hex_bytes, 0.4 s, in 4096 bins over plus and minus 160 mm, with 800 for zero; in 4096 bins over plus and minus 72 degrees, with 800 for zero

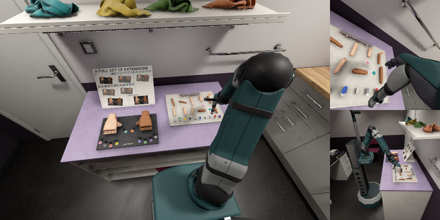R 333 660 557, 0 100 0, 37 0 93, 96, tips 15 -12 123, 21 106 124, 4 106 125. Base. Head -8 52. Camera 781, 0 78 62, 100 0 0

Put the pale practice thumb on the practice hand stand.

8008008008008008003A091A8E680C80D7748268006DA80D800800800800800
